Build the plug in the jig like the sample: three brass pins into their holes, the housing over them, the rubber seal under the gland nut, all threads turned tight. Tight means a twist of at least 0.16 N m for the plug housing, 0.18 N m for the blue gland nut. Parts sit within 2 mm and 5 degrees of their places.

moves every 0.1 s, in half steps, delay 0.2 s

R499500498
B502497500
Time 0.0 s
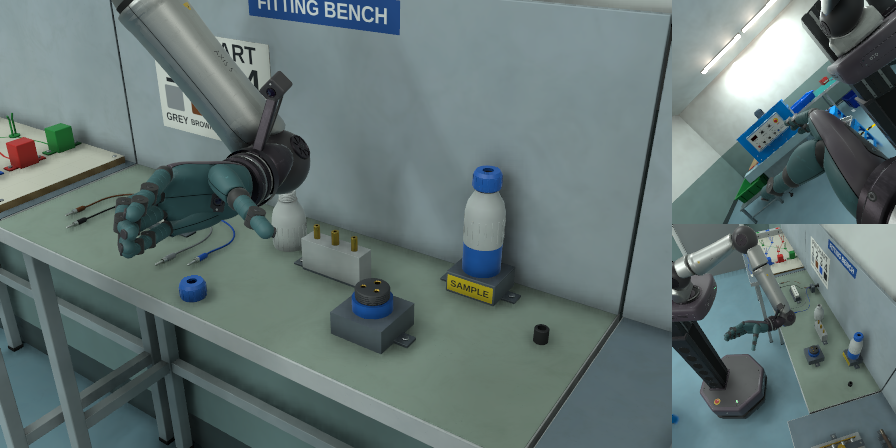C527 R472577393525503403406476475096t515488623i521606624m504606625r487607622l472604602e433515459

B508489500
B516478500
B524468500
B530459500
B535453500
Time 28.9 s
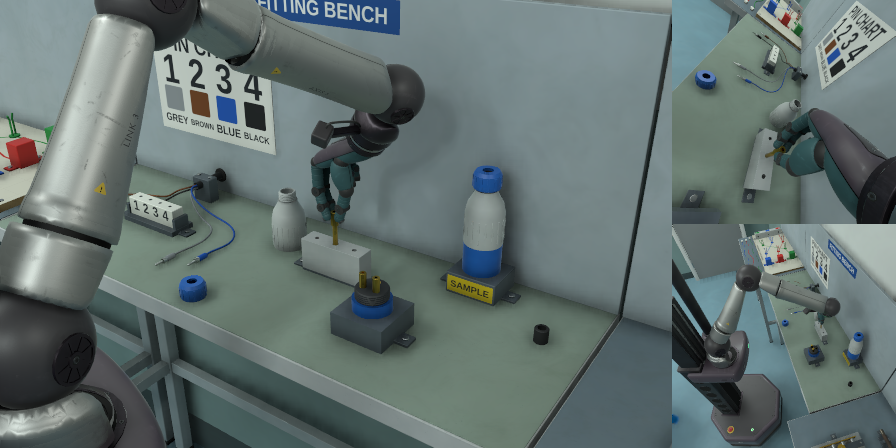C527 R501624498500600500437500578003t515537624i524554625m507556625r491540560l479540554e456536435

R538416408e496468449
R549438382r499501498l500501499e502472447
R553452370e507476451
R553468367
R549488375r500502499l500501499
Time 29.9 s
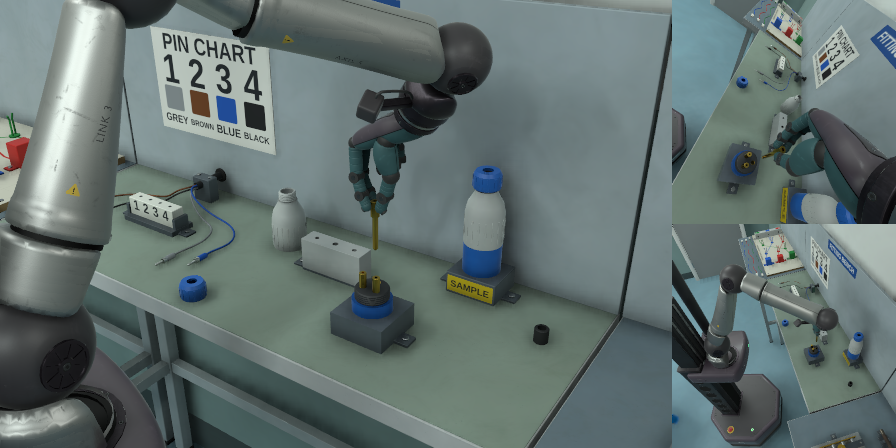C527 R515608464500600500437499578003t515537624i524554625m507556625r490543556l478542551e457527419

R499522496
hold
hold
hold
hold
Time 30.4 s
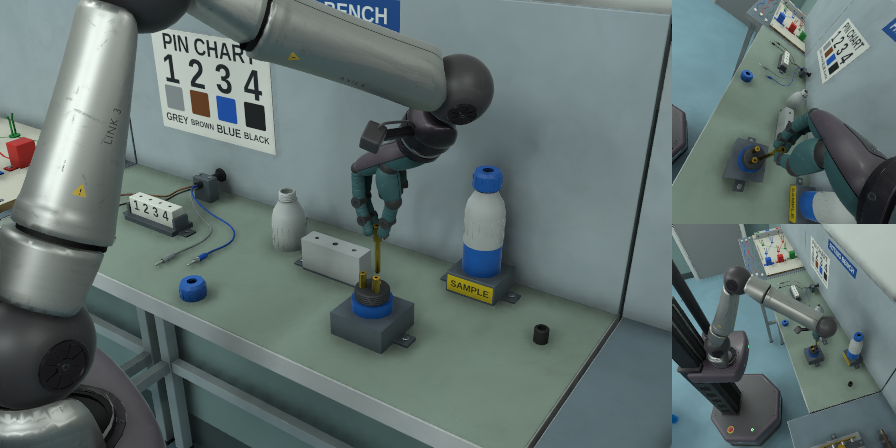C527 R516615463500600500437500578003t515537624i524554625m507556625r490543556l478542551e459528420

R499506498
R499514498
R497520500
R500522500503500500500e506508513
R499522498
R500524497
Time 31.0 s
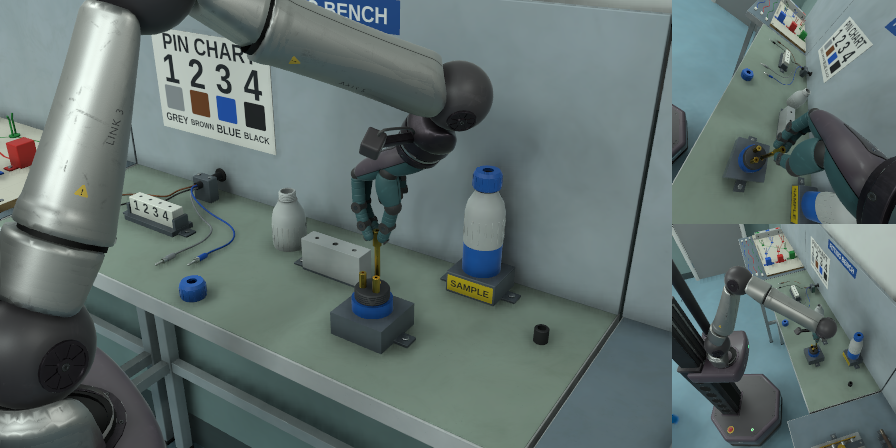C527 R516617463500600500437500578003t515537624i524554625m507556625r490543556l478542551e460529421

R499528496504500499500
R500532493506500501500
R501542494
R499548496
R499548498
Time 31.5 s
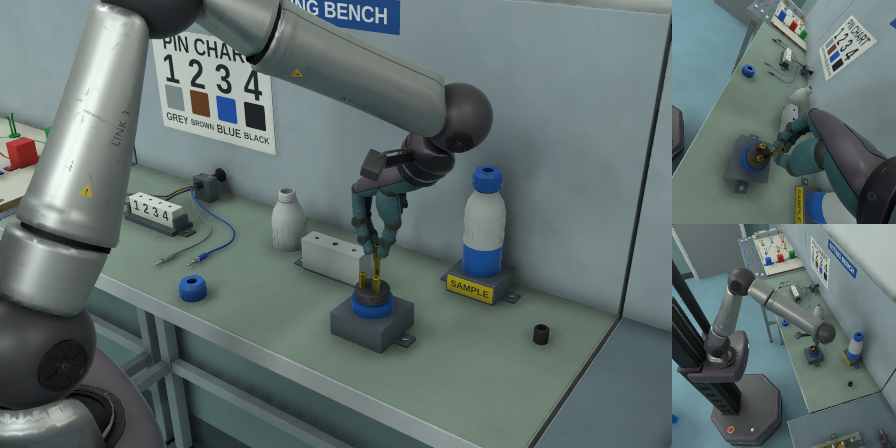C527 R516623463499600503437497578003t515537624i524554625m507556625r490543556l478542551e461530422

R499540498t501507498i499497499m499496498
R500528497t500502499i500499499m500499499
Rt500499500i500501500m500501500
Rt500497500i500503500m501503500
R498502497t500495500i500505500m500505500
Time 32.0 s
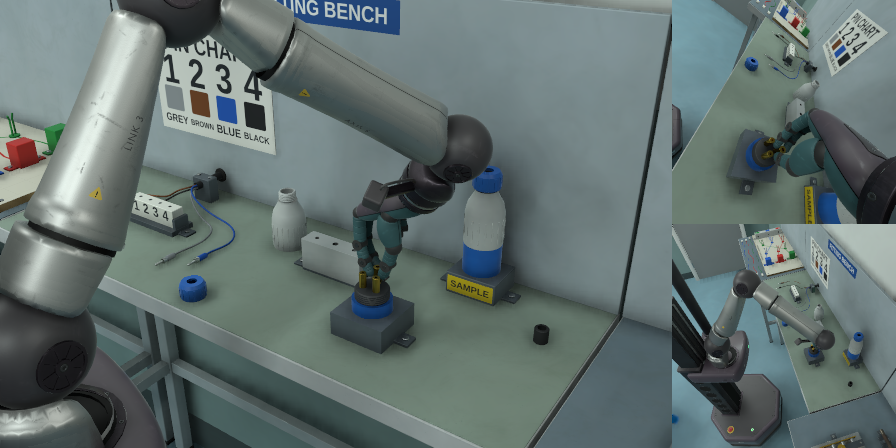C527 R516631463499600503437497578004t515536624i525555625m506557625r490543556l478542551e465533424

Rt500493500i500510500m500507500r500498504l501498502
R499500498t500496500i499507500l500499503
Ri499504500m500502500r500498507l501498506
Rr500500504
R499496498r500500502l500500502
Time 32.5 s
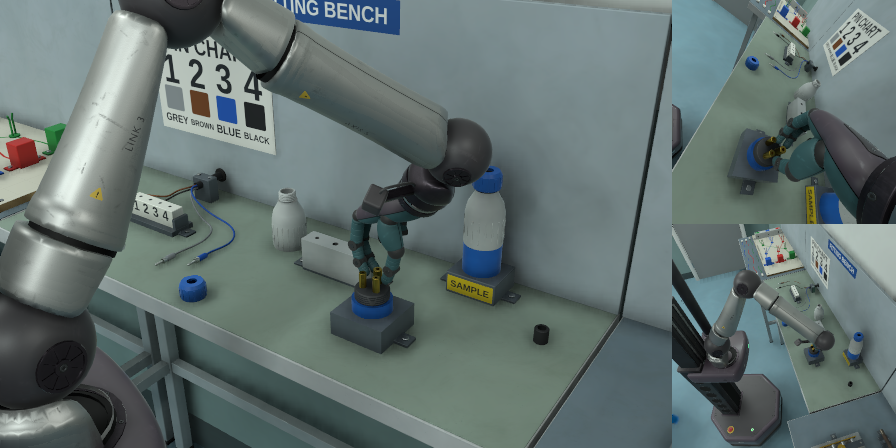C527 R516631463499600503437497578019t515530624i524564625m507565626r490541559l478540553e465533425

R499482498r500500502l500500502
R497466502t500494500i500505500m500506500
R487446519500494500500t500482500i500517500m500518500r500500502l501499502e476488497
R474436543500490500500t500476500i500524500m500524500r500500502
R457446574500482500500l500500501
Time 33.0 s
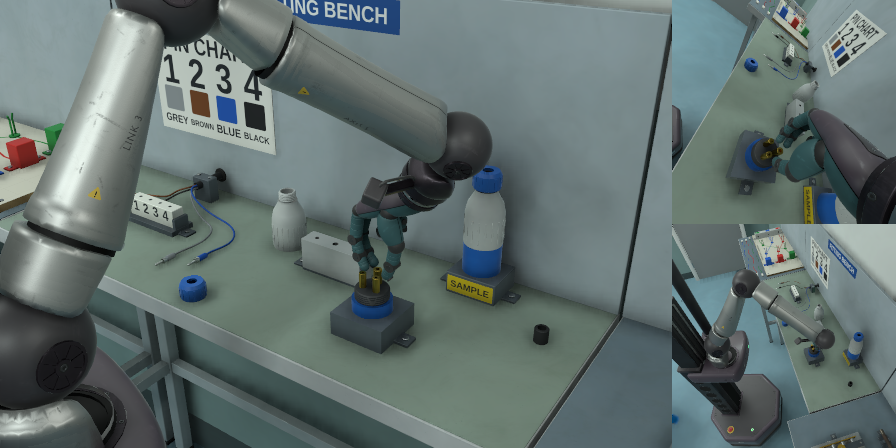C527 R516629463499600503437497578025t515527624i524567625m507567625r490541564l479539558e464532424

R442464599499476498500r500499501
R434480615499472498500
R430488623499472498500e480522548
R429492625499472498500
R429492625499472498500
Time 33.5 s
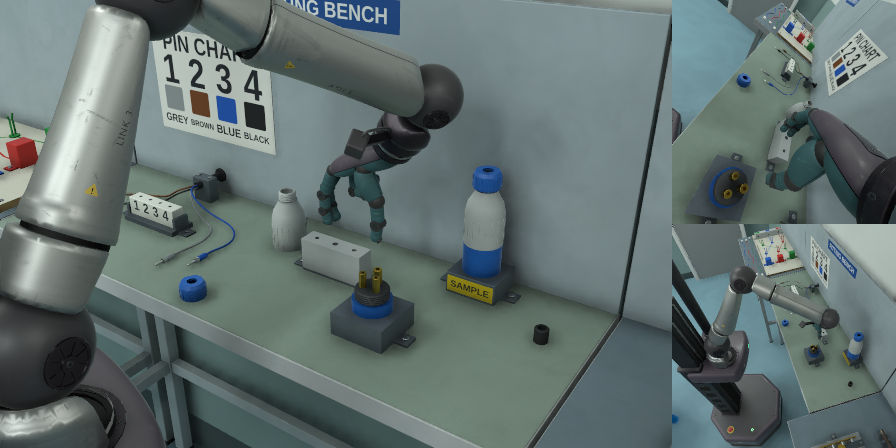C527 R506621479499600502427498569069t515505624i524589625m507589625r490540566l479539559e459531426

R428492624499470498500
R428490624500470500500
R428492624500470500500e494552565
R430492623500472500500e494558568
R434498612499474498500
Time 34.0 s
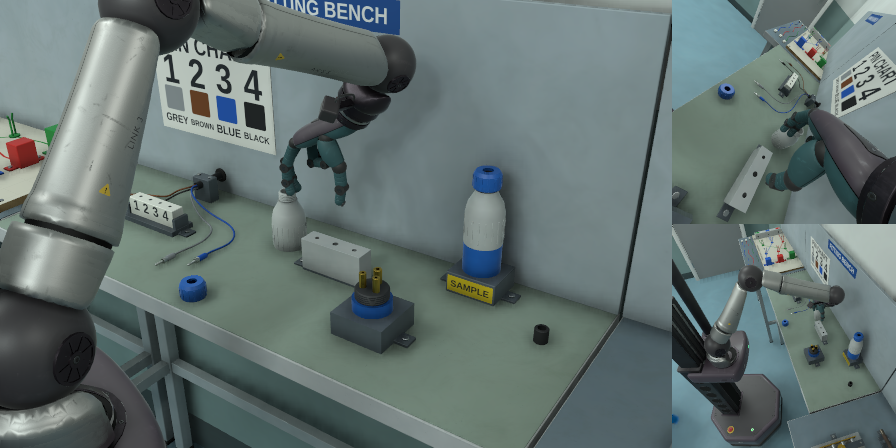C527 R493619504500600501415499553069t515505624i524589625m507589625r490540566l479539559e456537437

R442506595499478498500
R462516564500484500500
R477524533
R492522513
R497516502
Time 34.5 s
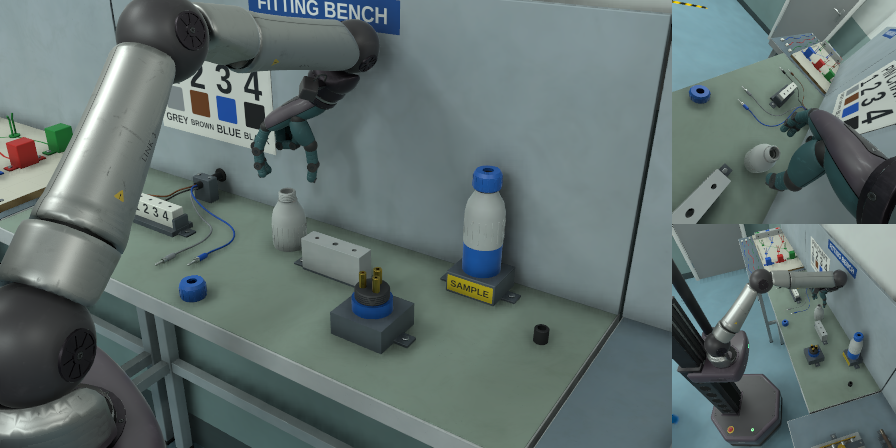C527 R482620524500600499408500539069t515505624i524589625m507589625r490540566l479539559e456548448

hold
hold
hold
hold
R500512497
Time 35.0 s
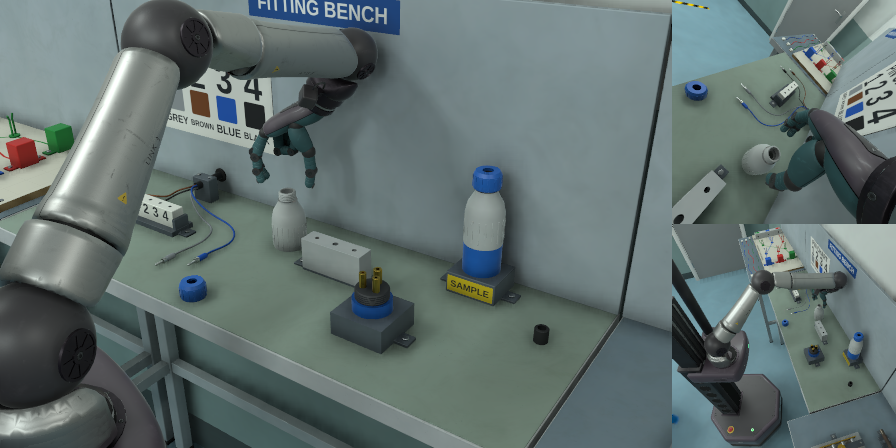C527 R481623525500600500408500538069t515505624i524589625m507589625r490540566l479539559e456551450

R500528497
R499548496
R499558496t500505500i500495500m500495500
R498564497502500499500e499522516
R498564497t500505500i500495500m500495500
R499556498t500505500i500495500m500495500
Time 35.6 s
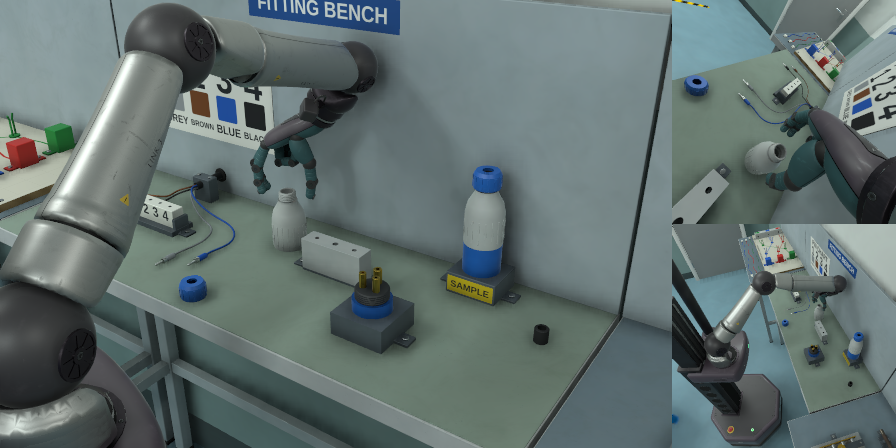C527 R481629525500600500408500538067t515506624i524588625m507588625r490540566l479539559e457552451

R500544497i500495500m500495500
R500528497t500504500i500495500m500495500
R500516497t500499500i500495500m500495500
Rt500501500i500499500m500499500
Rt500507500i500498500m500497499r500500499l500500499
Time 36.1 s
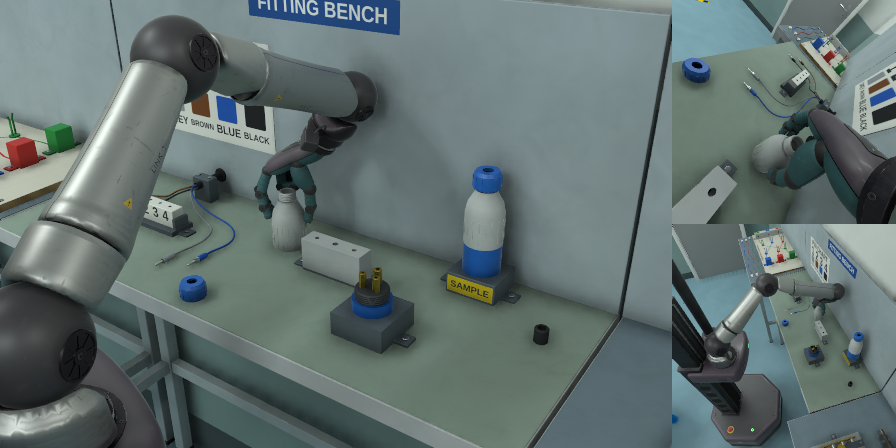C527 R481640525500600500408500538054t515511624i524580625m507580625r490540566l479539559e457556453

Rt501513499i499497500m500496499r500500497l501500497
Rt501514499i499495500m500495499
Ri499494499m500493499r500500497l501501497
Ri500493499r500500497l501500498
R499496498r500500497l500500498
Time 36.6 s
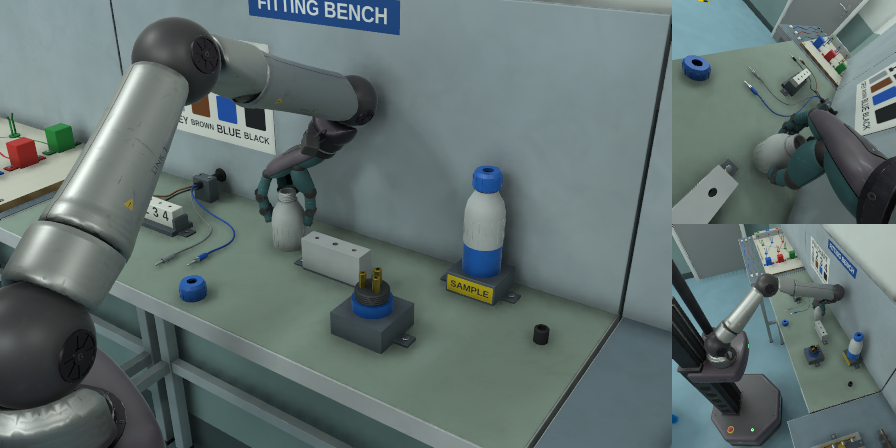C527 R481641525500600500408500538052t515512624i524580626m507580625r490540563l479539557e458556454

R499484498r500500497l500500498
R498464497
R499434496r500501497l500501498
R504410488500498500500
R516404464500494500500
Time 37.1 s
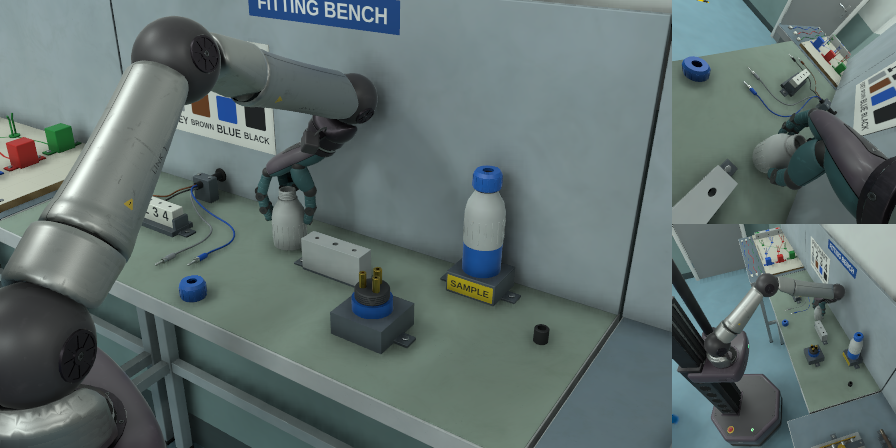C527 R481639525500600500408500538052t515512624i524579625m507580625r490540559l479540554e457556453

R532410434500488500500r499501499l500501499e499456464
R545430405500482500500
R554450386500478500500
R558464377500476500500r500501499l500501499
R560470373498476501500
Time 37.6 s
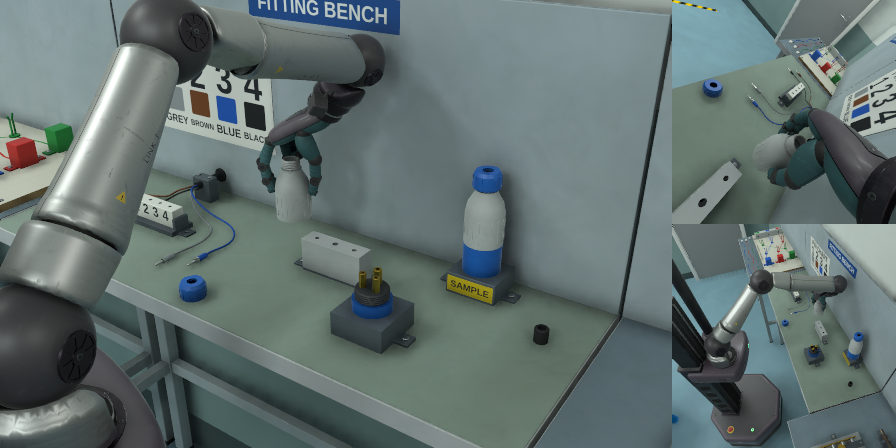C527 R485623517500600501406500533052t515512624i524579625m507580625r490541557l478541552e457547447

R561472372498476501500e517470459
R561472371498476501500e517474461
R561472372500476500500e515476462
R561474372500476500500
R561474372499476498500
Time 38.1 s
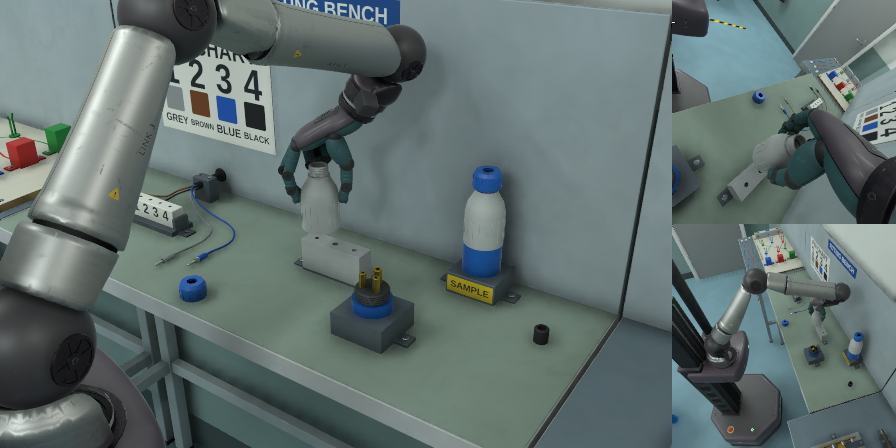C527 R497617493500600501402500518052t515512624i524579625m507580625r490542556l478542551e460540438

R561474374497476500500
R555482383498478501500e529484455
R548492401498480501500e534488454
R532506431500486500500e531492464
R518518460e523498477
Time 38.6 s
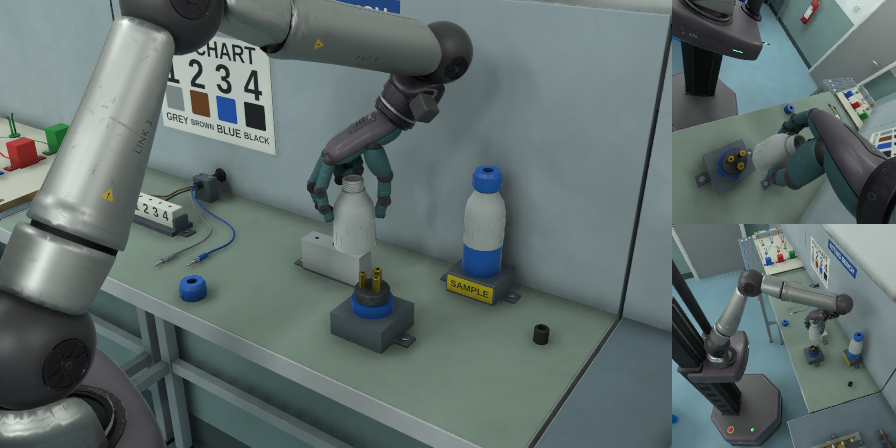C527 R509612469500600500400500502052t515512624i524579625m507580625r490542556l478542551e464536429

R507520483e515502490
hold
R500508497
hold
hold
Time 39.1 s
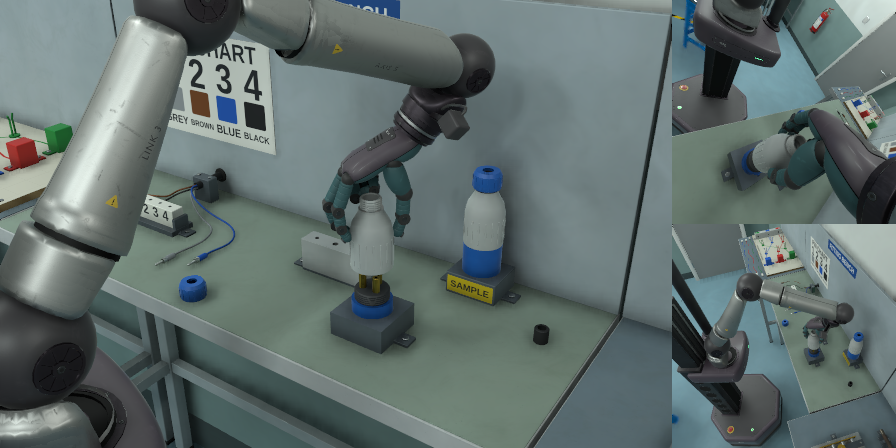C527 R513615461500600500400500496052t515512624i524579625m507580625r490542556l478542551e468535424

hold
hold
R500512497501500502500
R500526497502500503500
R500542497
R500546497504500502500
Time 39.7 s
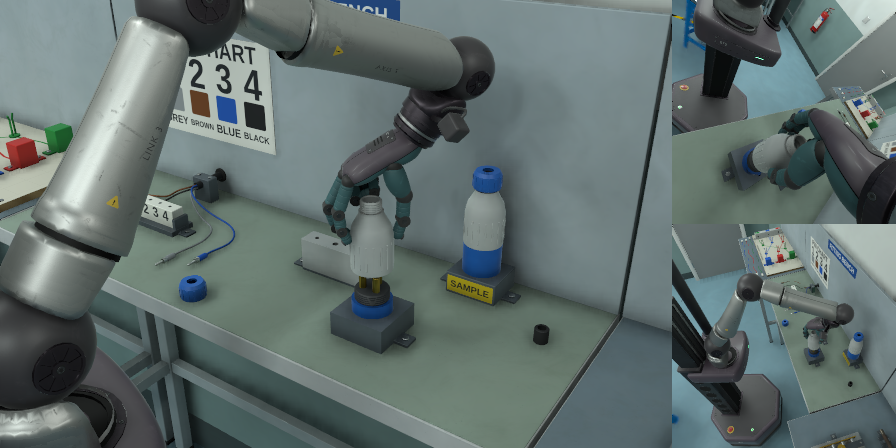C527 R513615461500600500400500496052t515512624i524579625m507580625r490542556l478542551e469535425

R500542497
R500532497503504500500
R499520498500528500500
R499508498500556500500
R499502498500594500500e478472472
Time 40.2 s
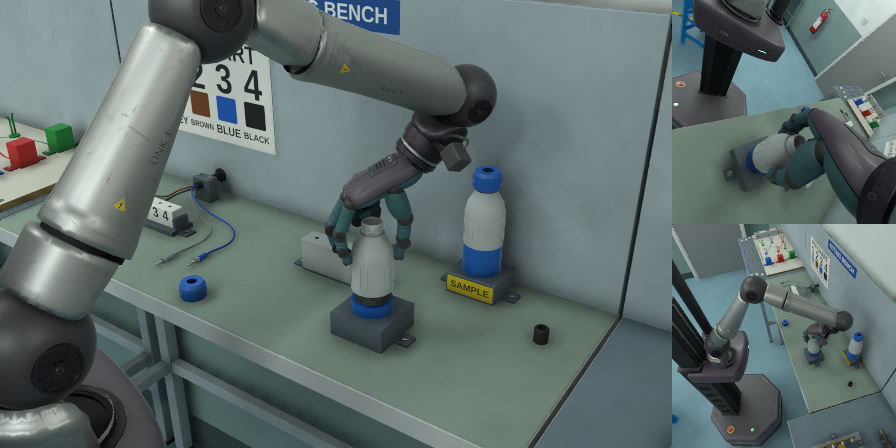C527 R513624461499600502400499496052t515512624i524579625m507580625r490542556l478542551e471537426

R500500497500620500500
R500500497500638500500
R500500497502646499500
R500500497502650499500t503513499i498494500r500501499e416442446
R500500497502650499500
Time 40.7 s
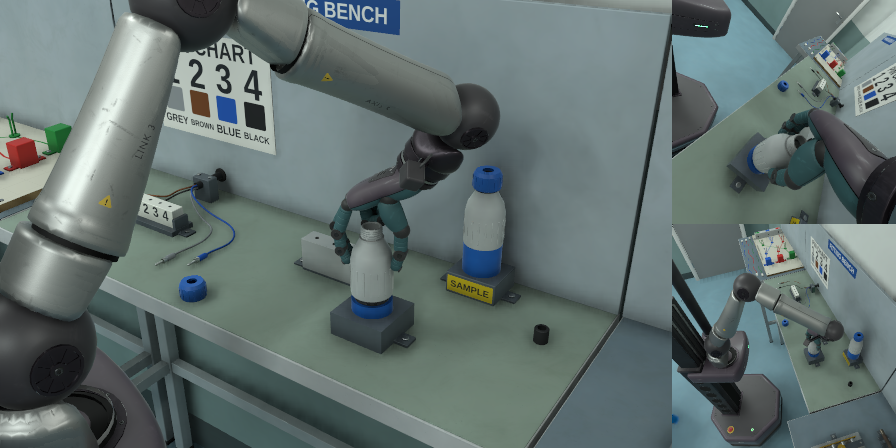C527 R513625461500600502415499552052t515512624i524579625m507580625r490542556l478542551e467532420

R500500497500650500500
R499500496500648500500
R499500496502638499500
R499500496502626499500t500513499i499494499m500494499
R499500496502612499500
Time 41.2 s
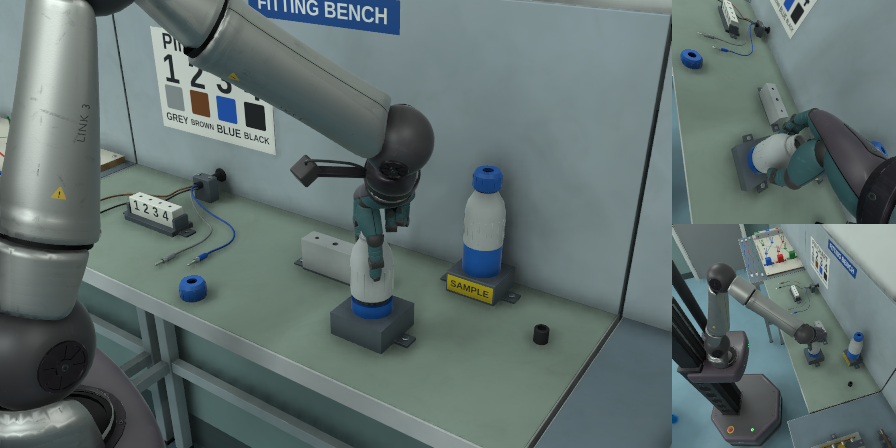C527 R514625461502600501500499600052t516512625i523579626m507579625r490543555l478542551e450521409

R499500496499596498500e438494502
R500500497499582498500
R500502497499574498500
R500502497499572498500e417524580
R500502497499580498500
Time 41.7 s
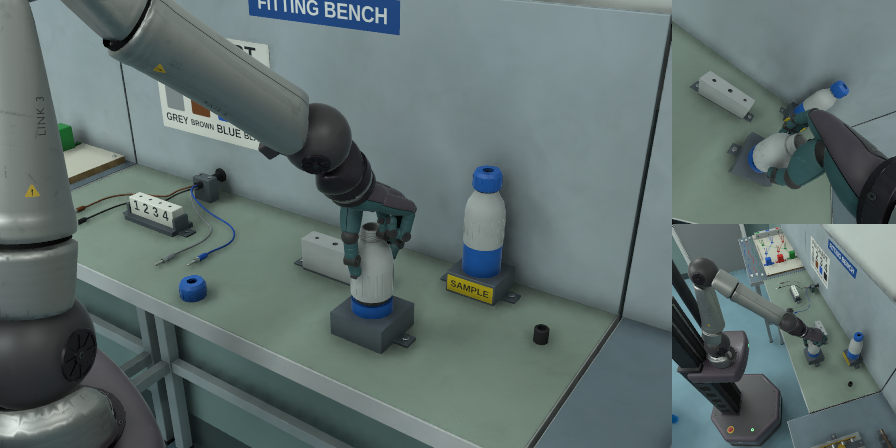C527 R514625460501600500569499573052t516513625i523580625m507580625r490543555l478542551e436518405

R500500497498590497500t499511499e370576642
R499498498498600497500e367602655
R499496498498614497500e378628657
R500496497496626498500
R500498497496636498500
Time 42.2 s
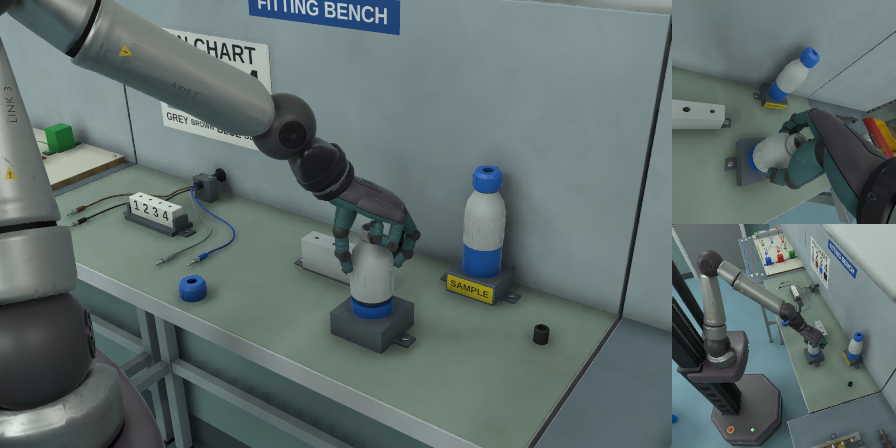C527 R513626460501600500597499525052t516513625i523580625m507580625r490543555l478542551e417527426

R500498497496644498500
R500498497497648500500
R500498497497650500500
R498498497497650500500
R498500497497648500500t501510499i500495500m500495499
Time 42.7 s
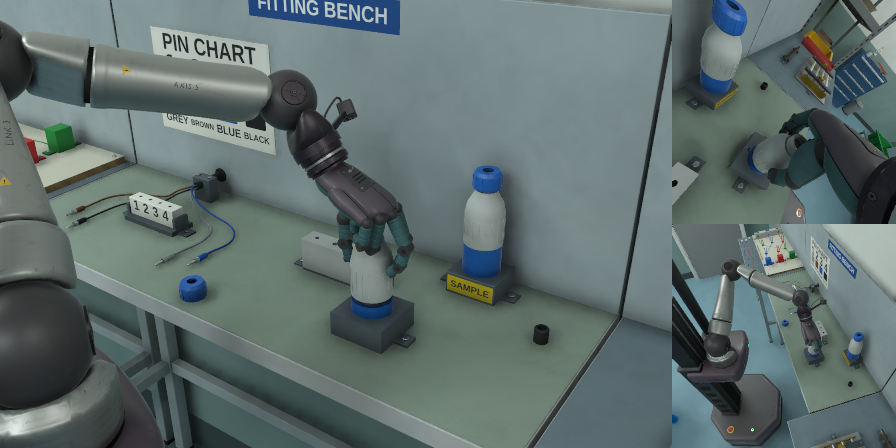C527 R514626460500600499580500440052t515512625i523579625m507579626r490543555l478542551e405557455

R498500497497628502500t501504500i500498500m500498500
R498498497498598504500t500499500i500501500m500501500
R498498497498562504500t501497500i500503500m500503500
Rt501496500i500505500m500505500
Rt501494500i500507500m500508500r500499502l500500502
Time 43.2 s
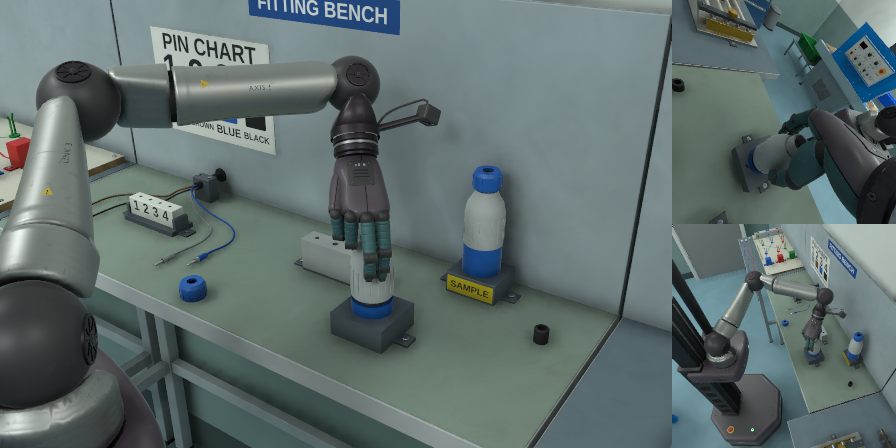C527 R513626460499600499500499400054t514511624i524579625m507580626r490543555l478542551e425572466

Ri500506500m500506500r500498506l501498505
Rt501499500r500499504l501497506
Rr500499507l500499503
R500500497500496500500l500500502
R502498496503474498500r500499505l500500502e472500498
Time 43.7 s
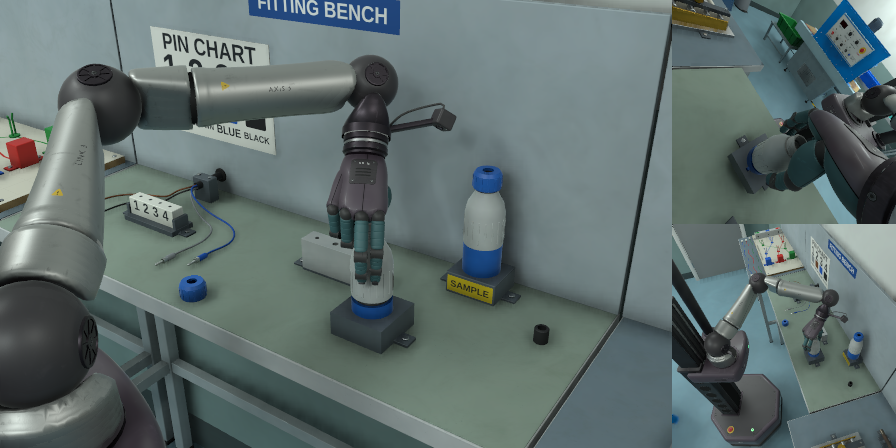C527 R513626460498600498486498401068t515504624i524587626m507588626r490541560l479540555e429572467

R501498494505444497500r500500502
R501496494505404497500
R501496494503372498500l500500501
R503496498500352497500e381424439
R502498499499342498500
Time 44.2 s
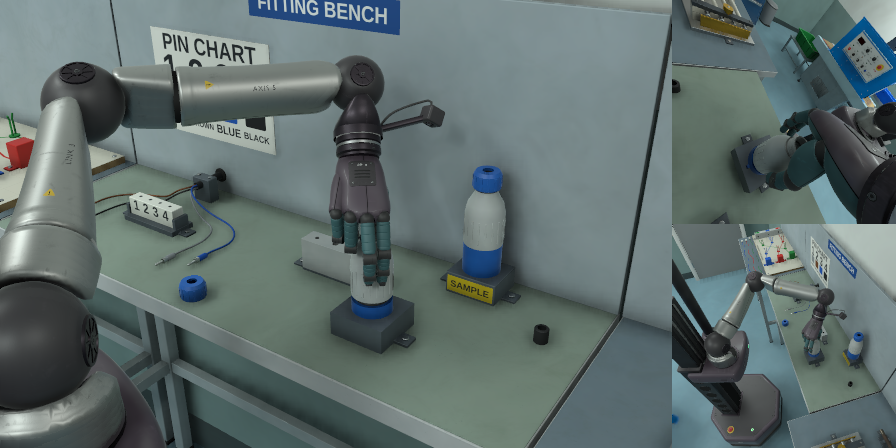C527 R514626460499600500510500401067t515506624i524588626m507588626r490540566l478540558e422571465

R501498502499340498500l501499501
R500498500499342498500
R498500501500350497500
R497502500500360497500
R497502502502372496500
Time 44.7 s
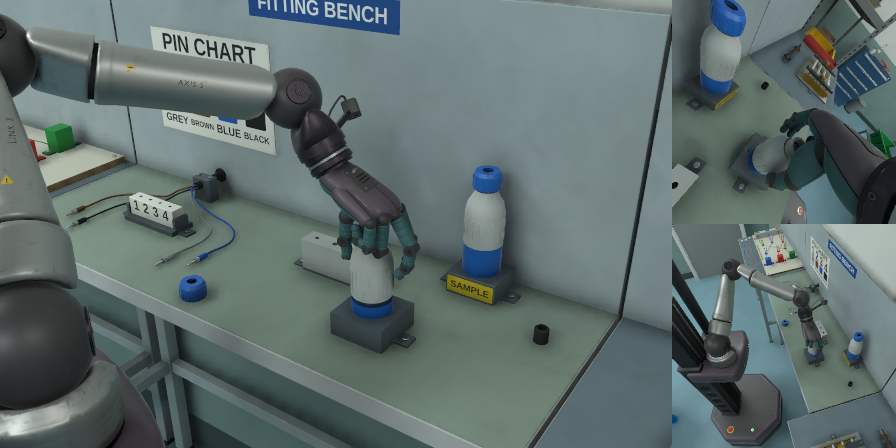C527 R514625460498600500590502457067t515506624i524588626m507588626r490540566l479539560e406550449

R497498502502390496500e626386331
R498494504502408496500
R498492501502420496500e598450382
R498492501503426498500e584470404
R499492498502426499500e572482425
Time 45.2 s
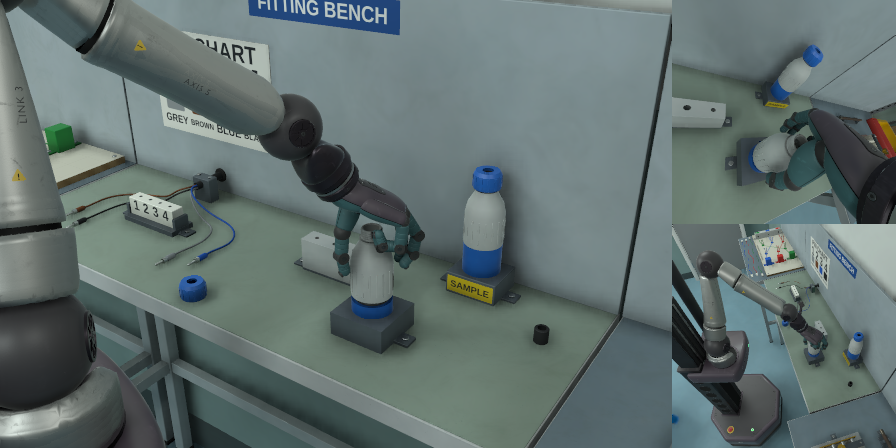C527 R514627460499600499592502538067t515506624i524588626m507588626r490540566l479539560e426522418

R499492498502426499500e563490446
R500492500502426499500e555496467
R498494501503426498500e547502484
R498496501504416499500
R497498500503390500500
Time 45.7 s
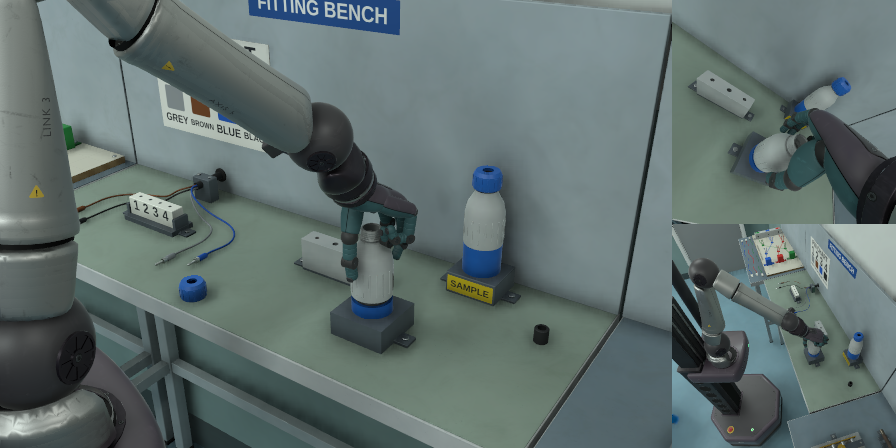C527 R514626461499600499563501578067t515506624i524588626m507588626r490540566l479539560e440518404

R497496500503366500500
R498498497502348499500
R497498495503340500500
R497500492501338502500
R496500491500336503500
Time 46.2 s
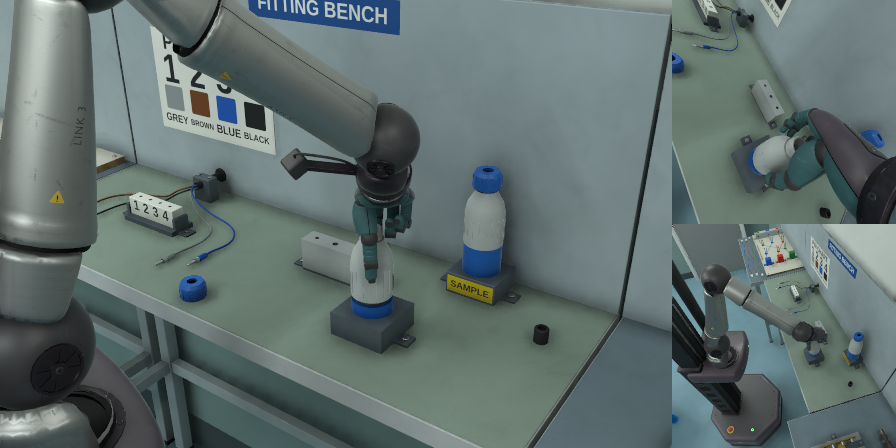C527 R513625462501600499494501600067t515506624i524588626m507588626r490540566l479539560e453521407

R498502490498336501500
R499500491498348501500t500505500i500495500m500495500
R501500492498376501500e543546551
R500500493498410501500m500495500
R499500496498448501500t500499500i500495500m500495500
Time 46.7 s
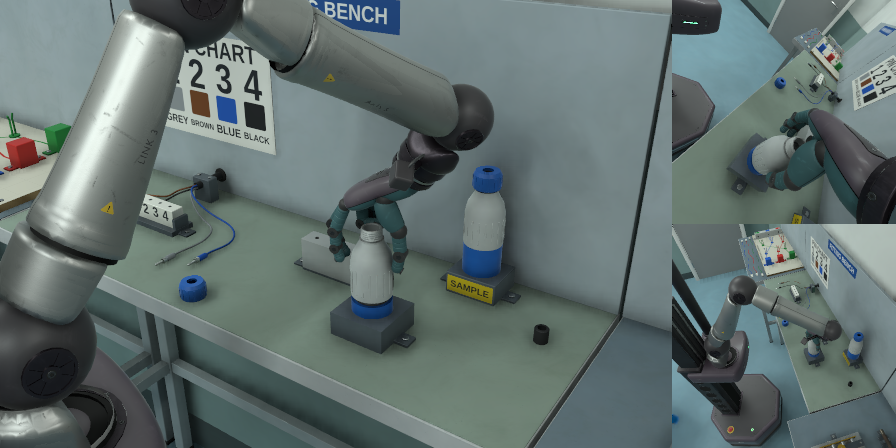C527 R513625461501600501408500540065t515506624i524587626m507587626r490540566l479539560e471532416

Ri500495500m500495500
Ri500495500m500494500
Ri500495500m500494500
Ri500495500m500499500
Ri500495500
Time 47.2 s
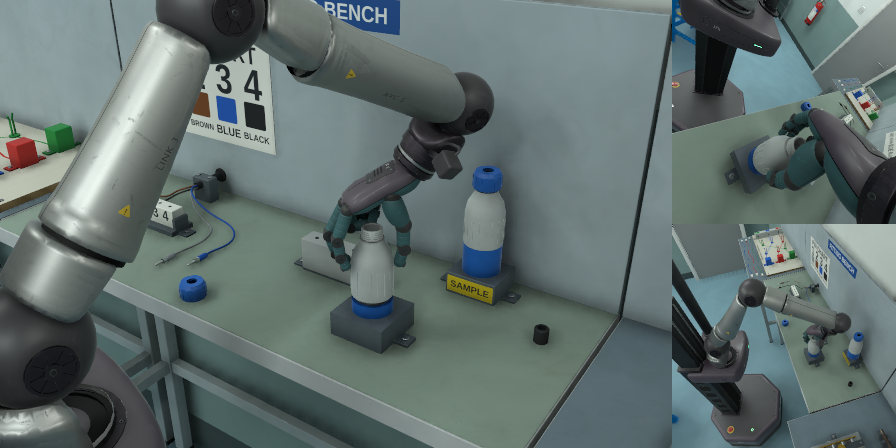C527 R513625461500600501400500502056t516507624i524579626m507579626r490540566l479539560e474536421

Rt500503500i500499500m500498499
R500500497499510498500t500508500i499498499m500495499r500500499l500500499
R500500497499534498500t500512500i499496499m500493499r500500497l500500497
R500500500500566500500t500513499i499494499l501500497
R500500500500602500500i499493499m500493498r500500497
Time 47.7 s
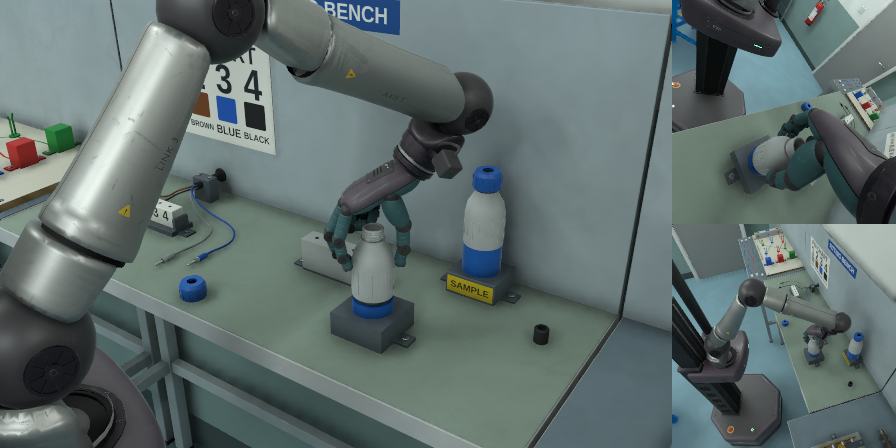C527 R513625461500600500400500502054t515507624i524576626m507577625r490540566l479539559e474536421

R500500500500628500500t501512499r500500497l501501497
R503498500500642500500e437450452
R504498499502648499500r500500497l500500498
R504500499502650499500t502512500r500500497l500500498
R503500498502652499500
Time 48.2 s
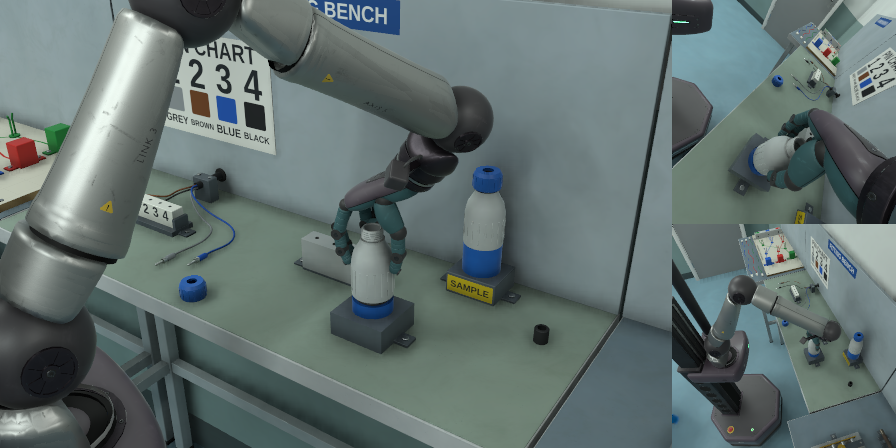C527 R513626461500600499421501562052t514509624i524575625m507576625r490540561l479540555e469530414

R504500495502652499500
R503500493502646499500r499501498l500501499
R503500493502628499500
R501500492500610500500
R501502494500598500500m499493499r500501499l500501499
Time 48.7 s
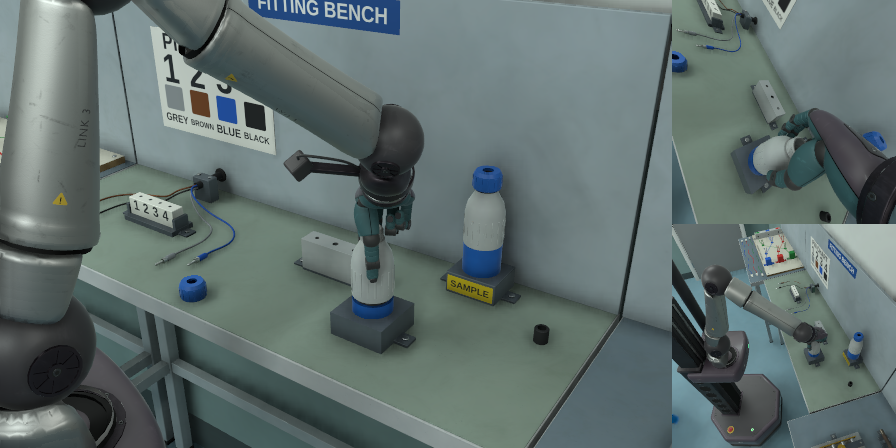C527 R514626462500600500511500599052t515509625i524575625m507576625r490540558l479540553e451520404

R501502494499586498500e441496517
R499502496500578497500
R499502496500572497500r500502499e433508554
R499502496499570498500e426516572
R499502496497576500500e410530598
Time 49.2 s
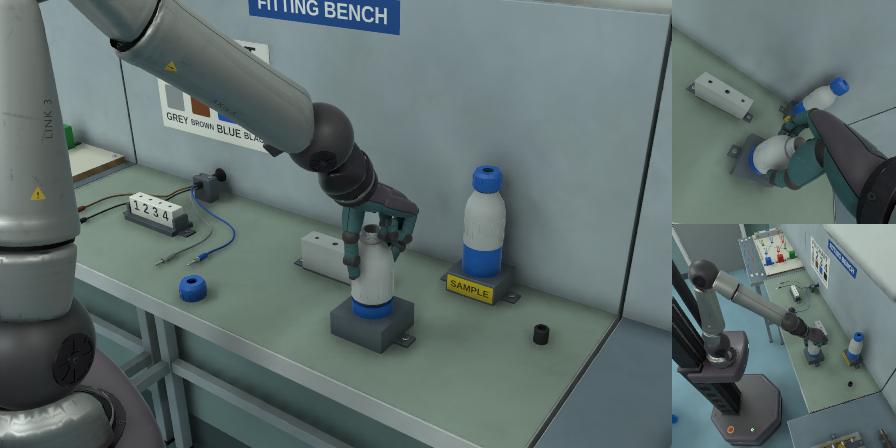C527 R514626461499600500571501570052t516509625i524576625m506577625r490542556l478542551e439518404

R499502496497588500500
R501500494497598500500
R498498494498612497500
R498498494498624497500t499511499e384646669
R497498495498636497500
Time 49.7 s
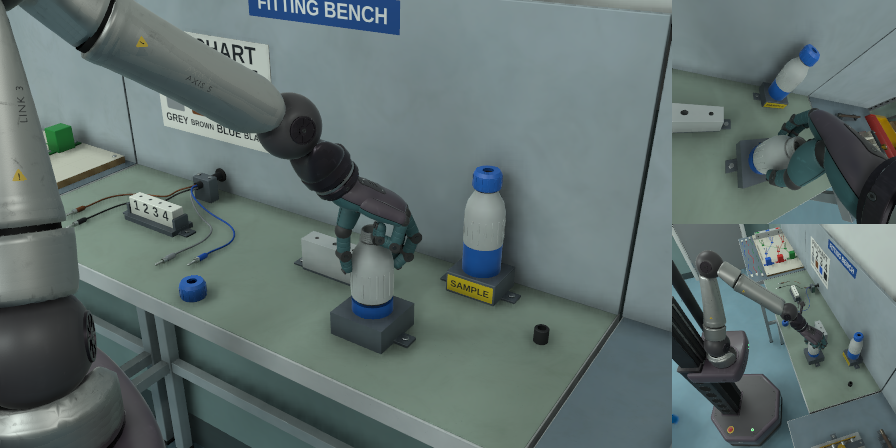C527 R514626461498600501597501523052t516509625i524576625m506576625r490543556l478542551e422525422

R497498495496644498500
R497500495497648500500
R495500496497650500500
R495500496497650500500
R495500496498650501500t500511500i500495500m501494499
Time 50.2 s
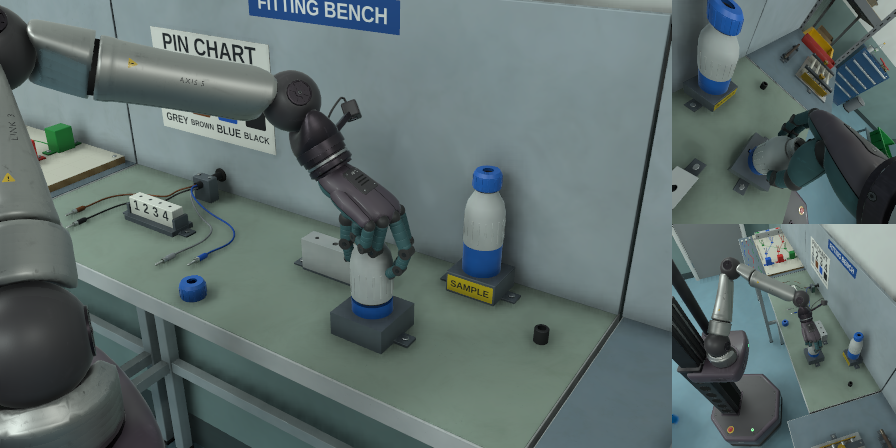C527 R514626460500600501579501438052t515508624i524575625m506576626r490543556l478542551e407553453

R495500496498632501500t500505500i500498500m500497500
R495500496498604501500t500499500i500501500m500501500
R496500498498568501500t501497500i499503500m499502500
Rt501495500i499504500m500504500
R499498498t501493500i500512500m500512500r500499502l500499502
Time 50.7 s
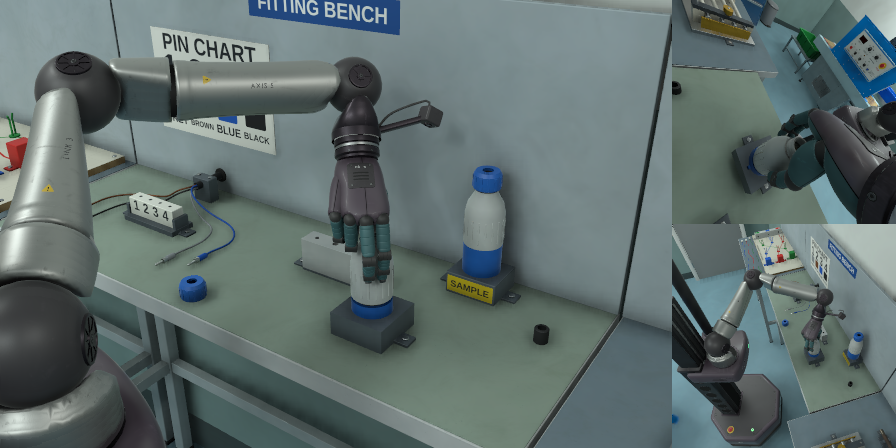C527 R514626460501600500497500400053t514508624i524576626m506577626r490543556l478542551e426568465

Rt501497500i500510500m501510499r500498506l500499503
R500498497501502502500t500502500r500499504l501497504
Rt500504500i500501500r500497504l501499505e501506502
Rr500498504
Rm500499500l500500503
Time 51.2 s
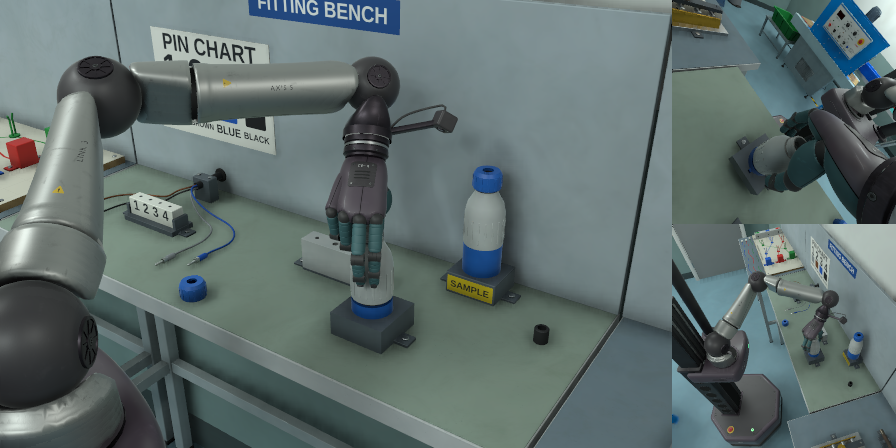C527 R513626460500600500481500402070t515503624i523588626m506588625r490541560l478540554e430570466

hold
R499498498500498500500r500500502l500500502
R500498497500478500500
R500498497500450500500r500501501
R500498497502412499500r500501501
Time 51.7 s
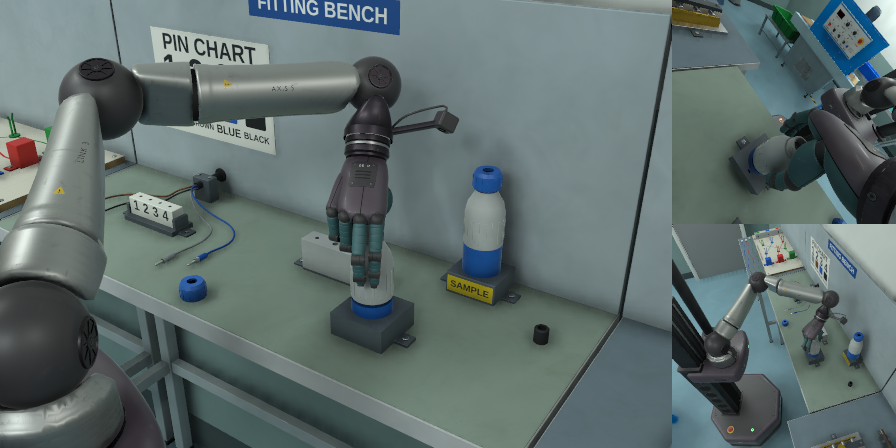C527 R513626460500600500481500402067t515505624i524588626m506588625r490539564l478539559e430570466

R500498497500378500500e392452464
R502496499500354500500
R502496499499342498500
R503498500499338498500
R500500500499338498500
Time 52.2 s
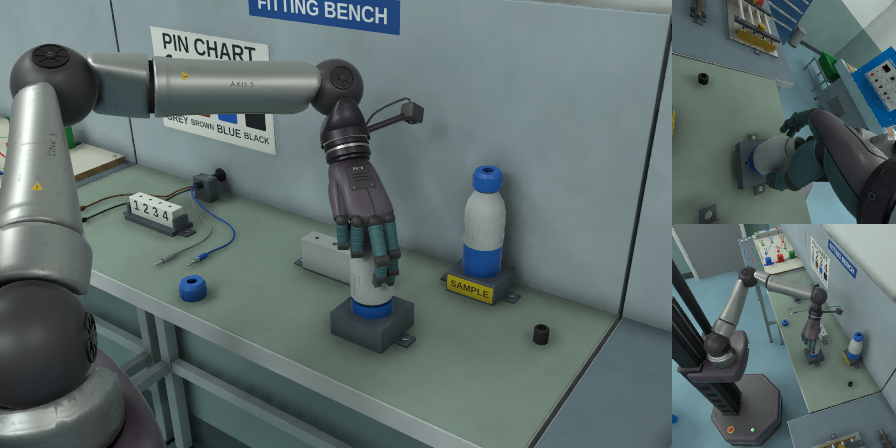C527 R514626460500600501538501407067t515505624i524588626m506588625r490540566l478539560e416563461

R500500500499342498500
R498502501500350497500
R497500502500366497500
R497498502502388496500e613390340
R497494502503410498500
